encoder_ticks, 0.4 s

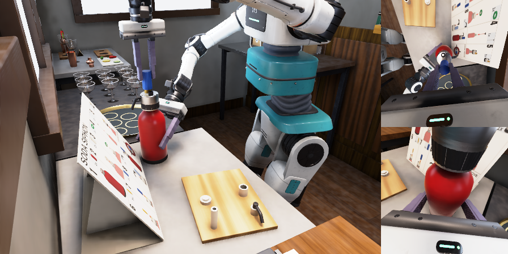R joints 57 20 -93 90 -161 31 -130, 526 106 815, 51 63 -59, 77 -63 0, 93. L joints 111 18 -105 76 111 -87 162, 521 82 1046, 0 0 -100, 95 30 0, 30. Torso joints 388. Base. Camera 487 972 1295, -11 -89 -45, -99 13 -2
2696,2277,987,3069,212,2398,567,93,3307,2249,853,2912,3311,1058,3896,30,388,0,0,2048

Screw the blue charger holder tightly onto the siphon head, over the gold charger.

2698,2278,986,3071,214,2397,567,83,3293,2253,876,2914,3292,1045,3731,24,388,0,0,2048
